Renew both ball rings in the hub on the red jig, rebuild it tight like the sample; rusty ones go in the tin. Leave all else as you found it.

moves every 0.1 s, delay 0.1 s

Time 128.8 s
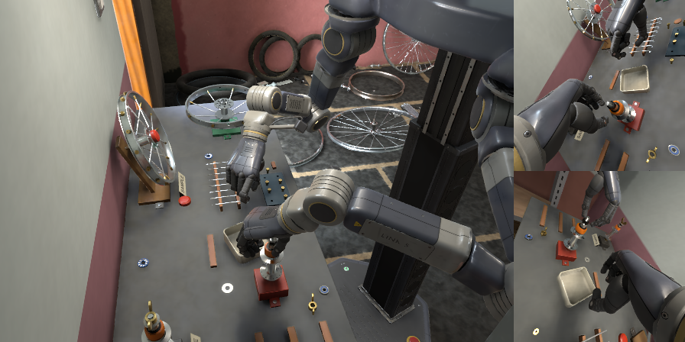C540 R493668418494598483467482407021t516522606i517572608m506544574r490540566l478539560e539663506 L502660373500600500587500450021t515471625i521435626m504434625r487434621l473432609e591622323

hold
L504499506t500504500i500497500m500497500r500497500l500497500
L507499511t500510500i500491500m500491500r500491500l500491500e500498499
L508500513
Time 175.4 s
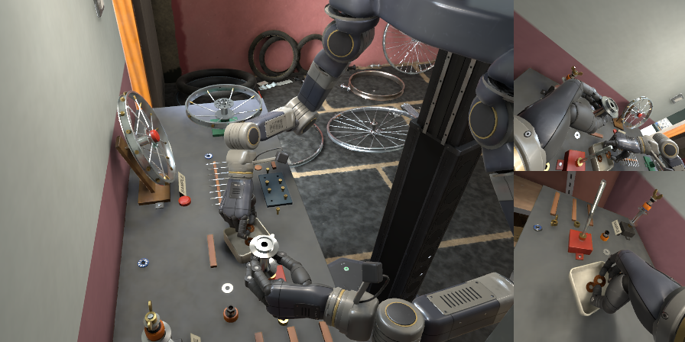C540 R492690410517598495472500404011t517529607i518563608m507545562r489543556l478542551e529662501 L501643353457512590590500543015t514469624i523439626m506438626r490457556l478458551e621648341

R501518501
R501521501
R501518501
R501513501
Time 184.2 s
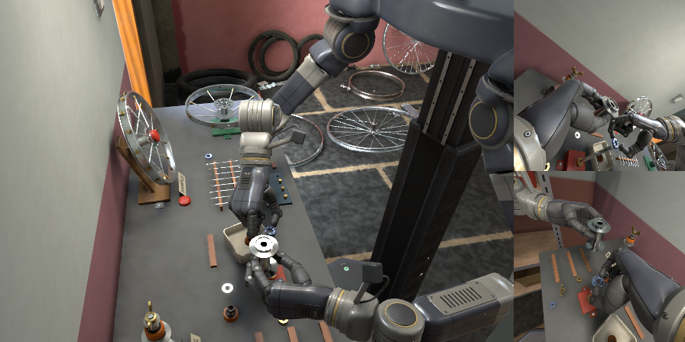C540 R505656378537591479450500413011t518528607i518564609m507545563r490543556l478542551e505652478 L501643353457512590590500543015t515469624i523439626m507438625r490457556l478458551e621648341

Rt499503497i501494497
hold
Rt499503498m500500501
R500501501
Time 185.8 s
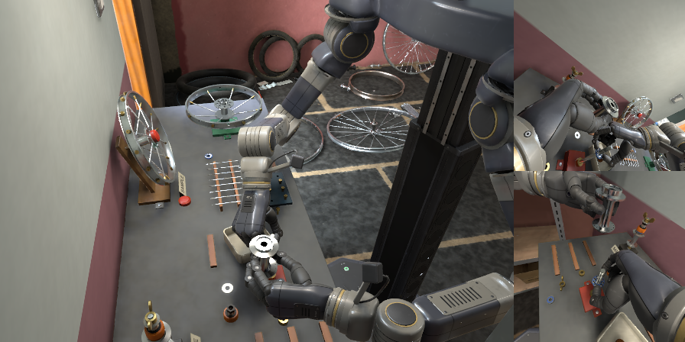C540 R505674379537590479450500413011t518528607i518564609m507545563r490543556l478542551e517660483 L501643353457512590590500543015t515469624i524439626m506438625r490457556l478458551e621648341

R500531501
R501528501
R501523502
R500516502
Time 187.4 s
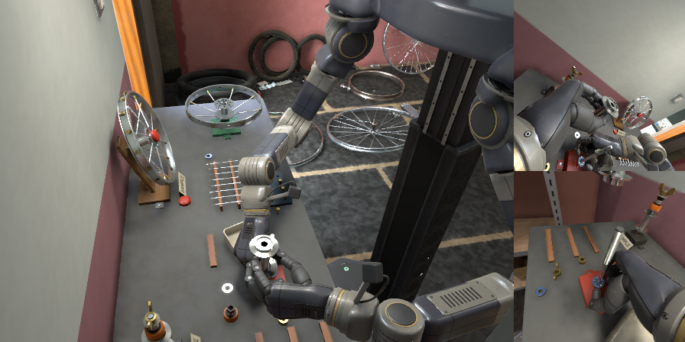C540 R505691379537590479450500413020t517522607i517571608m507543572r490541562l479539556e523663485 L501643353457512590590500543015t515469624i524439626m506438625r490457556l478458551e621648341

hold
Rr500500502
Rr500500502l500500501
R500499502l500500501 L501499503t504480493
R495495504 L502499509500502500500
R490490508 L503499517500505500500
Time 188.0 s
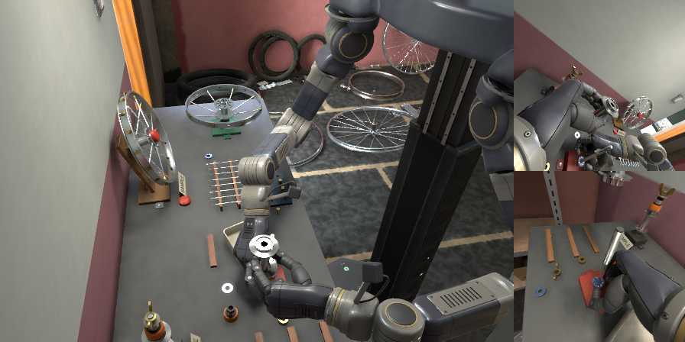C540 R504690379537590479450500413019t517523607i517571608m507543574r490541565l479539559e523662485 L501643355458512590591500542015t515469624i524439626m506438625r490457556l478458551e621648341

R483486518500501502500 L504499527500509500500
R482483528501503505500 L505499534500511499500e495499497
R499475537503507510500 L506499537500511499500e495498496
R519466542504511515500 L507499536500511500500e494499497
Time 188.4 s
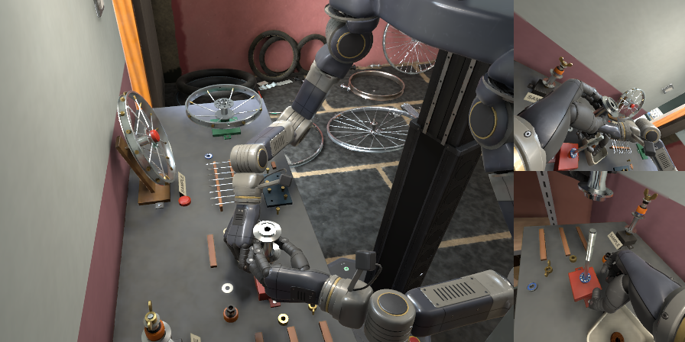C540 R499683390528594479446498416019t517523607i517571608m507543574r490541565l479539559e529664489 L503643368472512595596499528015t515469624i524439626m506438625r490457556l478458551e619648340

R526465538504512515500 L506499527500508500500
R524469533504511513500 L505498517501505500500
R521472530504511512500 L502499511501504500500
R521470531505512513500 L501500506
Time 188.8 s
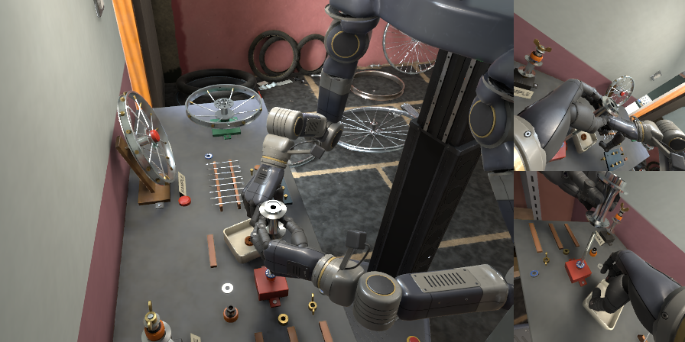C540 R508669405505598480433488426019t517523607i517571608m507543574r490541565l479539559e560669484 L506642377482511598598499519015t515469624i524439626m506438625r490457556l478458551e618648340

R523470534506512513500e568485487
R520477530506509510500e546486499 L501499501
R513485521504506506500
R506493511502503503500
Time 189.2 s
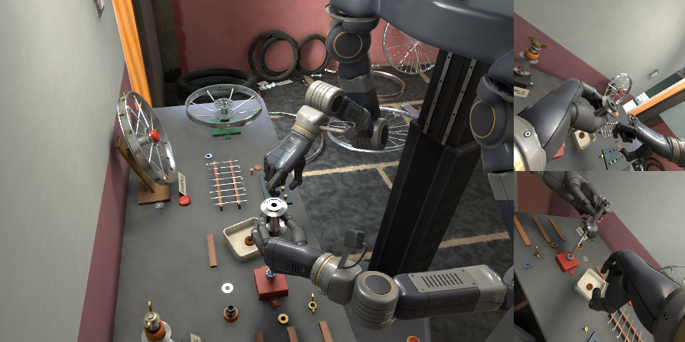C540 R514659416489599487426483435019t517523607i517571608m507543574r490541565l479539559e581663481 L506642377482511598598499518015t515469624i524439626m506438625r490457556l478458551e618648340

hold
hold
hold
hold
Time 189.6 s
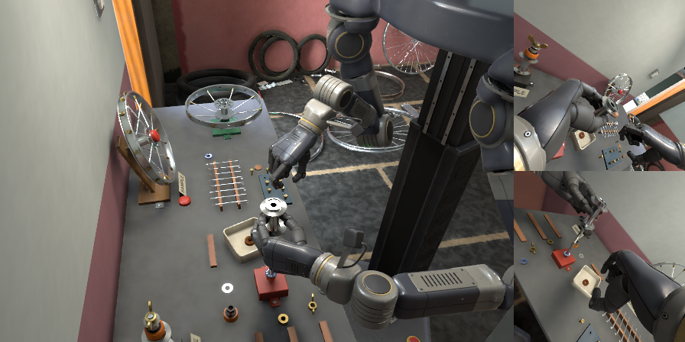C540 R515658417487599489425483436019t517523607i517571608m507543574r490541565l479539559e582663482 L505643377482511598598499518015t515469624i524439626m506438625r490457556l478458551e617648340

hold
hold
R501500501 L501499502
hold
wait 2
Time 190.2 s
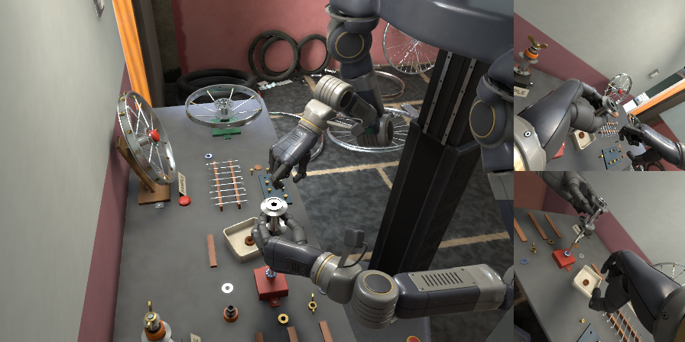C540 R515658417487599489425483436019t517523607i517571608m507543574r490541565l479539559e582663482 L506643377482511598598499518015t515469624i524439626m506438625r490457556l478458551e618648340

R501499501 L500506502499500501500
L500513502499500502500
L500511502
L500506501
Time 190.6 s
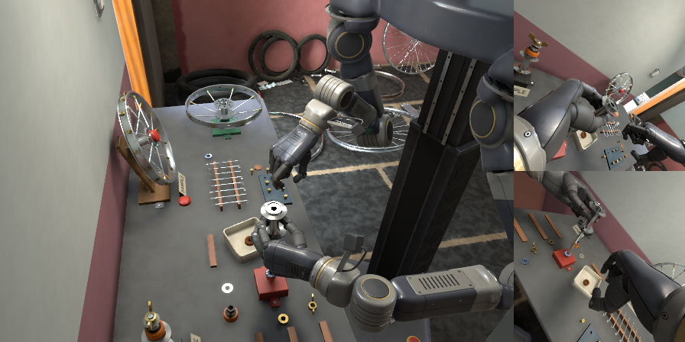C540 R515658417487599489425483436019t517523607i517571608m507543574r490541565l479539559e581663482 L506647377482511598598500518015t515469624i524439626m506438625r490457556l478458551e617650343

L501504501
L501504501
L501503501
L500503502
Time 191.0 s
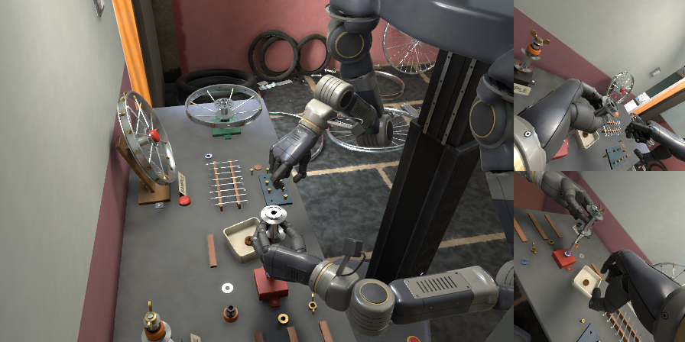C540 R515658417487599489425483436019t517523607i517571608m507543574r490541565l479539559e581663482 L506649377482511598598500518015t515469624i524439626m506438625r490457556l478458551e617651344

Lt502480493
hold
hold
R496503508500496500500t500499500i500501500 L501506501
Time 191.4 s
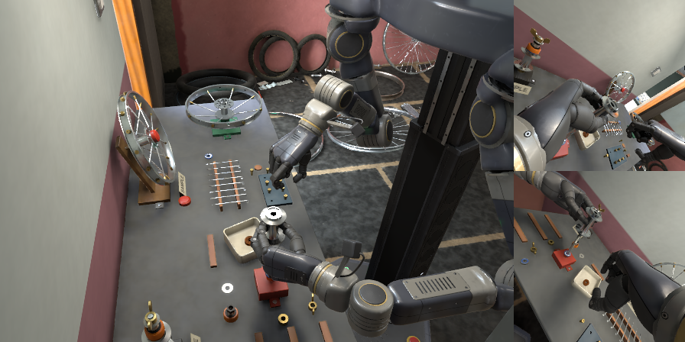C540 R515658417487599489425483436019t517523607i517571608m507543574r490541565l479539559e581663482 L506649378482512598598500518015t515469624i524439626m506438625r490457556l478458551e617651344

R491506516501490499500 L501514501e499503504
R486510524501485498500 L501520501e499505505
R481512530501481498500 L500522501e498506507
R478513534501477498500 L500522501e497506508
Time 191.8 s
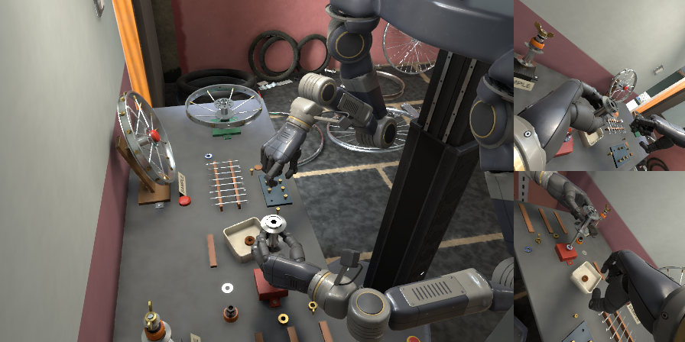C540 R508663428493599488443486419020t517522607i517572608m507543574r490541565l479539559e581663480 L506659377482511598598500518015t515469624i524439626m506438625r490457556l478458551e617654347

R475514537501474498500 L500523501e496506508
R473515541501472497500 L501524501e496506508
R471517545502469497500 L501526501e495506508
R470517546502468498500 L501526502e494505507
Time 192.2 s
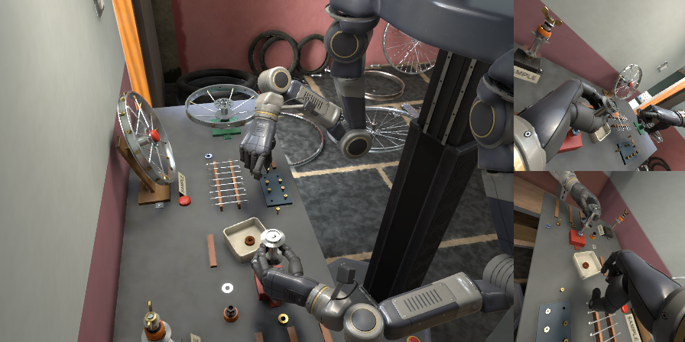C540 R496670447501599490483490402020t517522607i517572608m507543574r490541565l479539559e559668481 L506670377482511598598500518015t515469624i524439626m506438625r490457556l478458551e615656351

R474514538501472499500e449499528 L501520502
R479511530502477499500e461494536 L501514501
R483511529503480499500e468489544 L501512500
R480514535503477499500e466482552 L501510500
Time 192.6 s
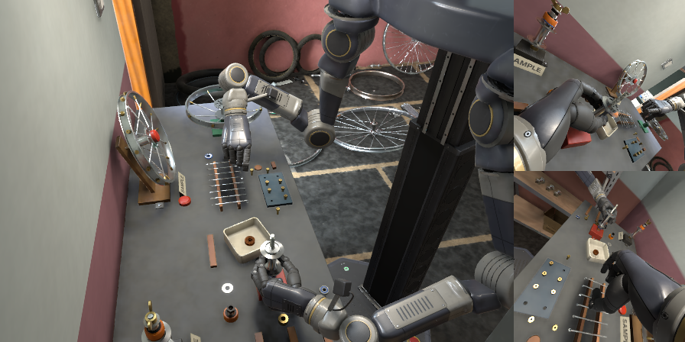C540 R487675459506600493514493401020t517522607i517572608m507543574r490541565l479539559e540666496 L506676378482511598598500518015t515469624i524439626m506438625r490457556l478458551e614658352

R473518542503471499500e459472556 L501508501
R469520547504468500500e456463553 L501504501
R469521548504467501500e456458543
R471523544503469501500e459457532 L501500500
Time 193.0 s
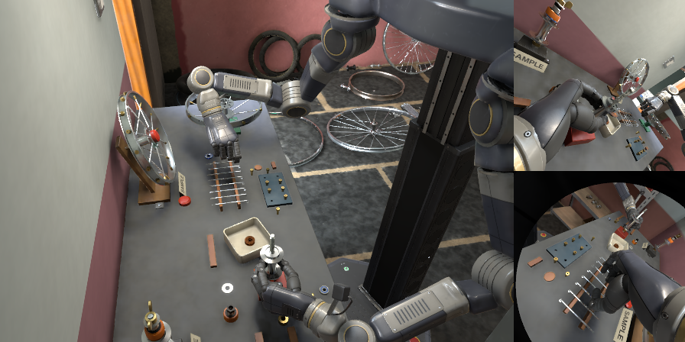C540 R473685481508600503562498421020t517522607i517572608m507543574r490541565l479539559e522651518 L506679378482512598598500518015t515469624i524439626m506438625r490457556l478458551e613658353

R474525540503473501500e462458523
R477523533502482501500e470464514
R480519525501492501500e478475505
R483515519e484485499
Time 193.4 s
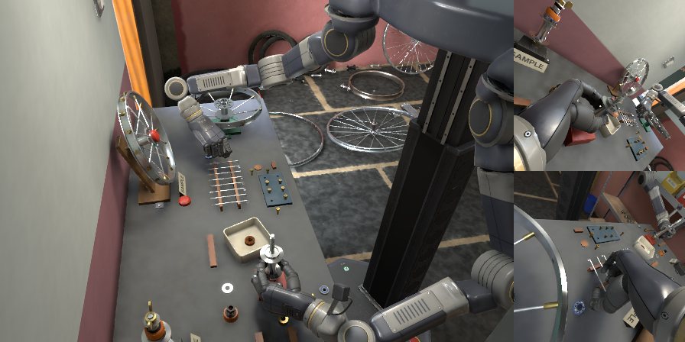C540 R463695495506600507577500437020t517522607i517572608m507543574r490541565l479539559e509636525 L505679378482512598598500518015t515469624i524439626m506438625r490457556l478458551e613658353

R485512517500500501500
R486510515
R488508513
R493505508
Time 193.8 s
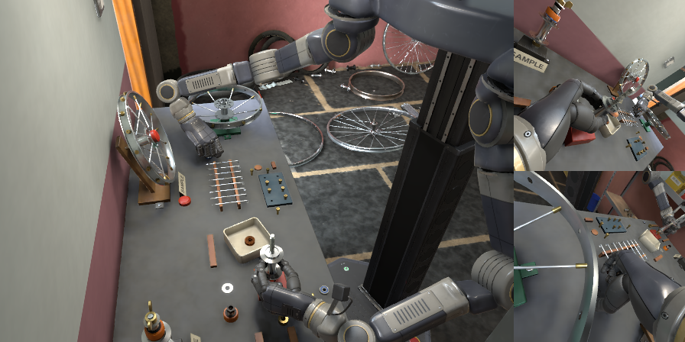C540 R457699501506600507577500436020t517522607i517572608m507543574r490541565l479539559e504633522 L505679378482512598598500518015t515469624i524439626m506438625r490457556l478458551e613658353

hold
hold
hold
hold
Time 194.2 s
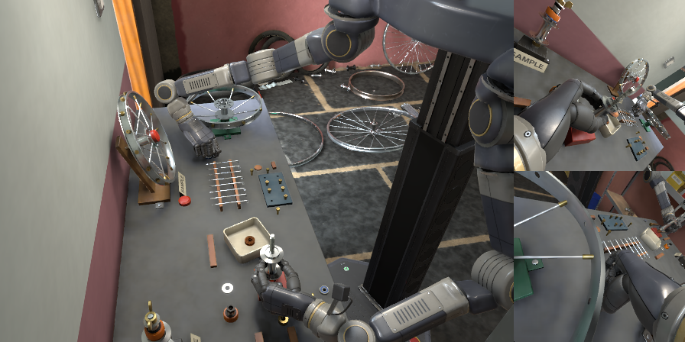C540 R456700501506600507577500436020t517522607i517572608m507543574r490541565l479539559e503633522 L505679378482512598598500518015t515469624i524439626m506438625r490457556l478458551e613658353

hold
R501499499
hold
R501499499
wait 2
R503502499 Lt501487496i499507498m500505498
R505504499 Lt500497500i500502500m500501500
R505508500 Lt500501500i500499500m500499500
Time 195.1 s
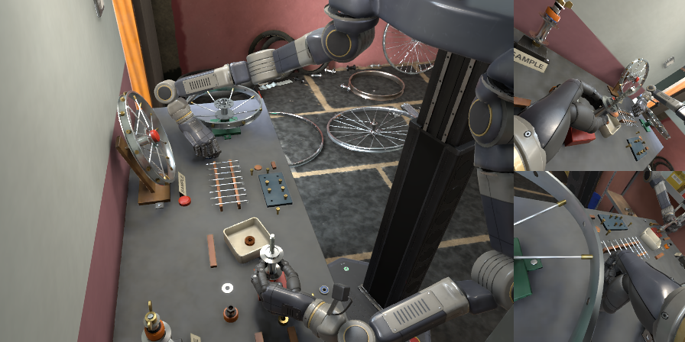C540 R457700501506600507577500436020t517522607i517572608m507543574r490541565l479539559e504633522 L505679378482512598598500518016t515469624i524438626m506438625r490457556l478458551e613658353

R503509500t500504500i500496500 Lt500502500i500498500m500498500
R501506500t500512500i501488500 Lt500503500i500496500m500497500
Ri501488500 Lt500505500i500493500m500495500r500500501l500501501
Rt500500499i500500499 Lt500506500i500493500m500494500r500502504l501502503
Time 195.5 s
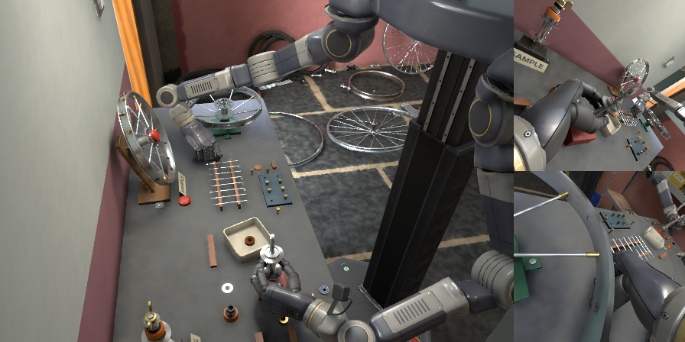C540 R458703501506600507577500436011t517528607i517565608m507543574r490541565l479539559e503634521 L506679378482512598598500518022t515473625i524435626m506435626r490457556l478458551e613658353

Rt500501498i500499498m500500498r500500498l500501499 Lt500504499i500496499r500501503l501502506
Rt501503497i501497497m500500497r500500497l501500497 Lr500502506l500501503
R501500500m500500497l501500497 L501499499t500501500i500499500m500498500r500500504l500500502
Rt501505499i501494499m500500497r500500497l501500497 L503499491i500499500r500500504l500500502
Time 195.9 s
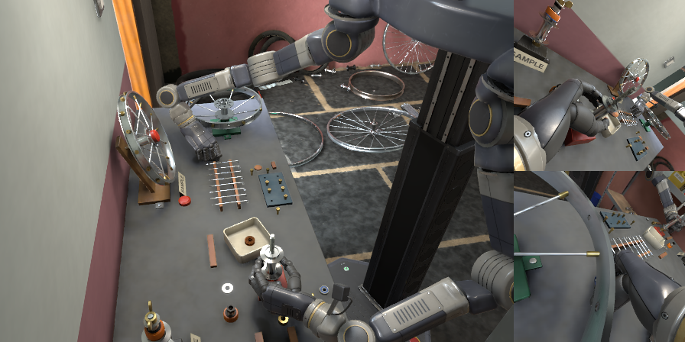C540 R458703501506600507577500436011t517529605i518566607m507543572r490541563l479539557e503634521 L505679378482512598598500518032t515477624i524430625m506429626r490459561l478460556e613658353

Rt500505499m500500497r500500497 L504499482499501500500r500500502
Ri501494498m500500497l500500498 L505498474497502500500r500500502
Rt500506498m500500497r500500497l500500498 L504496470493505499500l500500502
Rm500500497l500500498 L502492476484511500500r500501501e484474466
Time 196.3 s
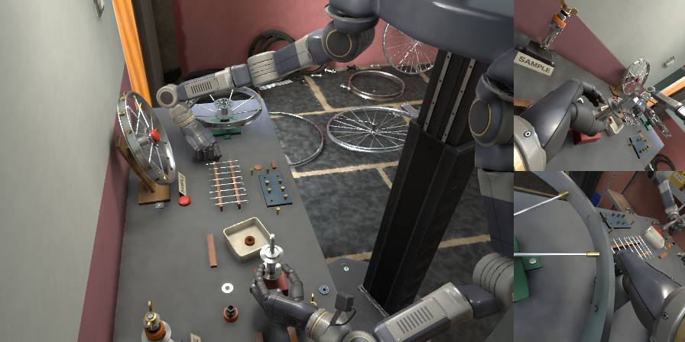C540 R458703501506600507577500436010t518529606i518565607m507543568r491541560l479539555e503634521 L507679369484515598599501516034t515478625i524429625m506428626r490459565l478460558e611654347

L499489485476517502500r500501501e479467461
Rm500500497r499501498l500501498 L498489489472519503500l501501501
L497489489472519505500
R501497500 L498489488473518508500
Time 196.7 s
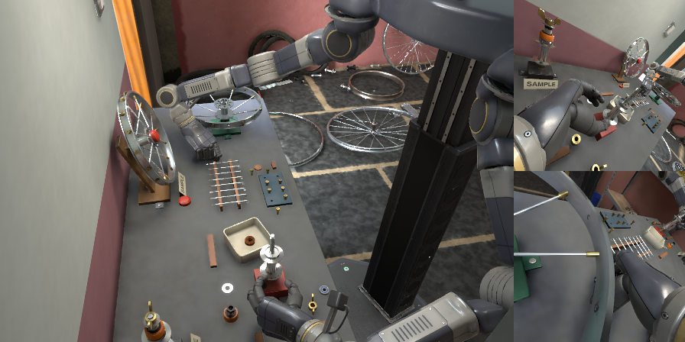C540 R458703501506600507577500436010t518529606i518565607m507543564r490541557l479540552e504634521 L507675361509553584599505486034t515478625i524429625m506428626r490460566l479461560e602640332

R501493500m500501499r500501499l500501499 L500490487474518510500
R501488500 L501490485474518511500e488473485
R502486501 L502490484475517513500e492475487
R502485500 L503490482477517515500e498482491
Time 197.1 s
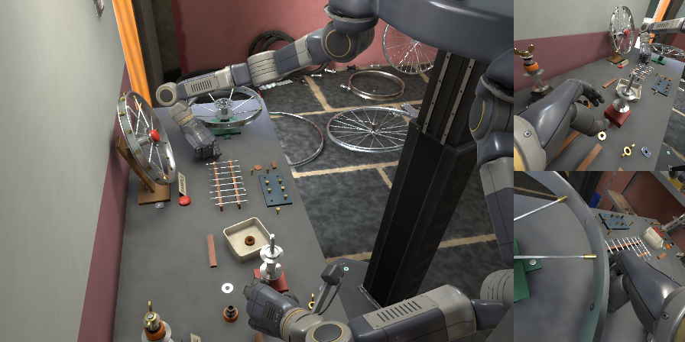C540 R458699501505600507577500436011t518529606i518565607m507544563r490542556l478541551e504633523 L507672353516583553590510457034t515478625i524429625m506428626r490460566l479461560e597629325

R501487500 L504491480478517517500e503487493
R501492500 L505491478480516519500e508491494
L505492478482515519500
L505494480485513517500
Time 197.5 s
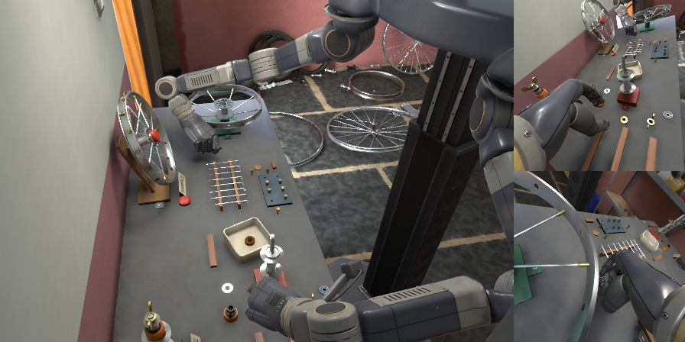C540 R458696501506600507577500436011t518529606i518565607m507544563r490542556l478541551e505633524 L508669342500597523573516433034t515478625i524429625m506428626r490460566l479461560e600625323

L504495484489510514500
L503497491495505508500
hold
L501500500500500500500
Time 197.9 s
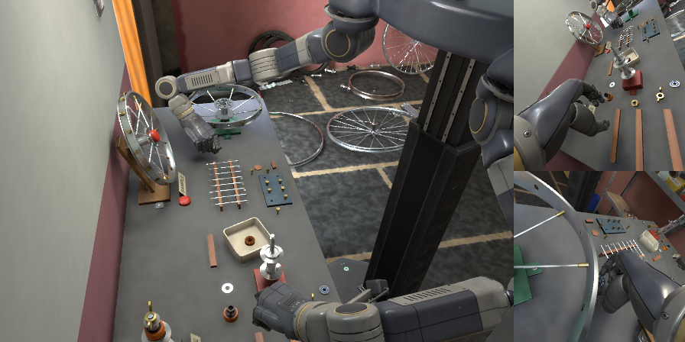C540 R458696501506600507577500436011t518529606i518565607m507544563r490542556l478541551e504633524 L508668337489598513564517425034t515478625i524429625m506428626r490460566l479461560e603626323

hold
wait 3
L502500499
hold
L501500500
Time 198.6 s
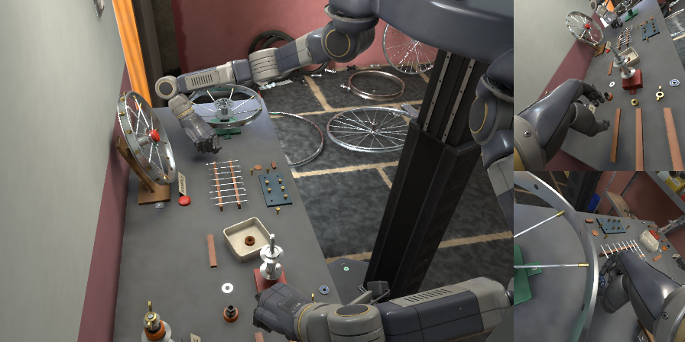C540 R458696501506600507577500436011t518529606i518565607m507544563r490542556l478541551e504633524 L508668337489599513564517425034t515478625i524429625m506428626r490460566l479461560e603626323

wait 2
Lt500501500i500498500
Lt500508501i499490502m500495501r500501505l500500501
Lt500520502i499478502m499483502r499499525l501503513
Lt500528499i497474500m498475501r496474550l499491538
Lt500525497i498478497m498475499r496442549l493459546
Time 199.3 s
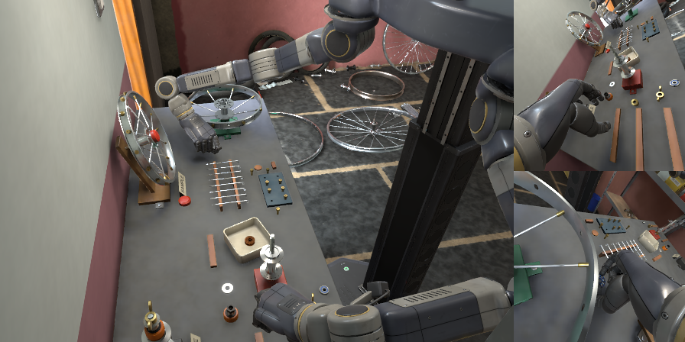C540 R458696501506600507577500436011t518529606i518565607m507544563r490542556l478541551e504633524 L508668337489599513564517425072t515497626i523407628m505412628r489458595l480464577e603626323

Li498487497m499482498r498442528l491438528
Lr501459505l495450505
Lm500496499r501482498l499473493
Ll500489495
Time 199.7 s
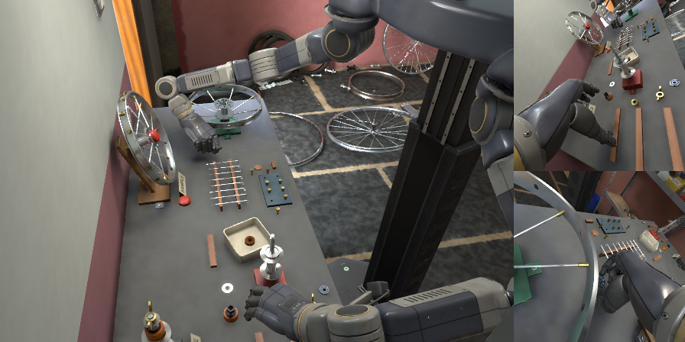C540 R458696501506600507577500436011t518529606i518565607m507544563r490542556l478541551e504633524 L508668337489599513564517425096t515512623i521396625m504394626r488396623l472401605e603626323

R503497496500501500500 Lt500488501i500508500m500508499r500507499l500520504
R505495489500504500500 Lt500485502i500512501m500512500r500511499l501527506
R510492478500507500500 Lt500486501i500512500m500512500r500510499l501505503
R515488466500511500500e513511503 Lt500490500i500511500m500512500r500511500l501499501
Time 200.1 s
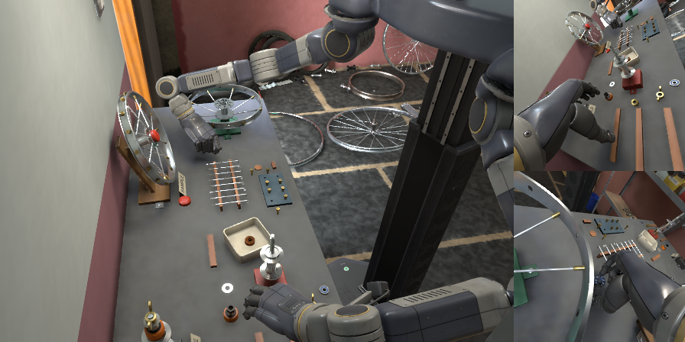C540 R459695498506600507574500433011t518529606i518565607m507544563r490542556l478541551e507635524 L508668337489599513564517425079t515499625i521406626m504404625r488404622l472420609e603626323

R518484457500515500500e516514502 Lt500491500i500511500m500512500r500513500l500506499
R521481450500517500500e517518498 Lt500490500i500511500m500512500r500512500
R522480446499518500500e516519494 Lt500490500i500511500m500512500r500512500l500510499
R522480446499518500500e514518492 L501499500t500491500i500512500m500512500r500512500l500505500
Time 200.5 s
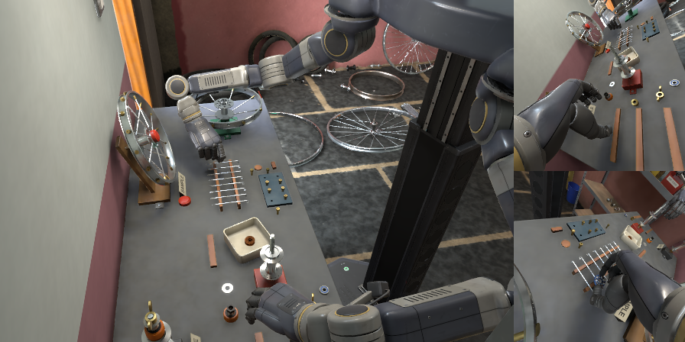C540 R468687475507600505555500417011t518529606i518565607m507544563r490542556l478541551e515642524 L508668337489599513564517425050t515486625i521421626m504420625r488420621l472425609e603626323

R522481446500518500500e511517489 Lt500491500i500505500m500510500r500510500
R523481446500518500500e508515487 Lt500497500i500505500m500505500r500505500
R523480446500518500500e505513486 Lt500496500m500503500r500502500
R523480446499518499500e501512485 Lt500497499i500503500r500501500
